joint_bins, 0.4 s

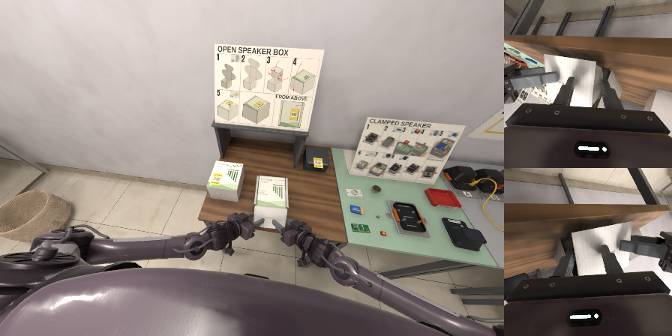R joints 9 52 -70 106 10 -13 58, 401 -62 51, 60 58 -55, -50 81 30, 46. L joints 17 49 -81 106 18 -18 60, 397 38 52, 62 -56 -55, 47 83 -31, 46. Torso joints 862. Base. Head 10 52. Camera 127 12 746, 61 10 -79, 17 -99 0

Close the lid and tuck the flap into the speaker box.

129 131 129 127 125 133 131 107 129 131 129 126 124 134 131 106 128 128 128 128 128 128
